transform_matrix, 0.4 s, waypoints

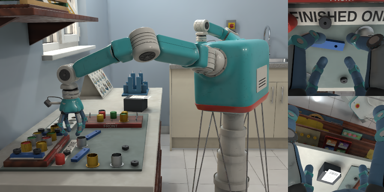R 280 -265 257, 0 0 -100, 0 100 0, 126, tips 0 -73 123, 72 0 123, 0 72 123, -72 0 123. L 391 676 94, 0 -1 -100, 96 -27 0, 46, tips 0 30 123, 29 0 123, 0 -30 123, -29 0 123. Base. Camera -459 1517 457, 53 -83 -20, -85 -53 -2
right matrix: -1.000 0.000 -0.001 0.280 0.000 1.000 0.000 -0.265 0.001 0.000 -1.000 0.257; gripper: 0.126; thumb: 0.000 -0.073 0.123; index: 0.072 0.000 0.123; middle: 0.000 0.072 0.123; ring: -0.072 0.000 0.123
left matrix: 0.272 0.962 0.002 0.391 0.962 -0.272 -0.005 0.676 -0.004 0.003 -1.000 0.094; gripper: 0.046; thumb: 0.000 0.030 0.123; index: 0.029 0.000 0.123; middle: 0.000 -0.030 0.123; ring: -0.029 0.000 0.123
base: 0.000 0.000 0.000

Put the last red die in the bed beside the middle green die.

right matrix: -1.000 0.000 -0.001 0.281 0.000 1.000 0.000 -0.265 0.001 0.000 -1.000 0.257
left matrix: 0.272 0.962 0.002 0.359 0.962 -0.272 -0.005 0.775 -0.004 0.003 -1.000 0.081; middle: 0.000 -0.029 0.123
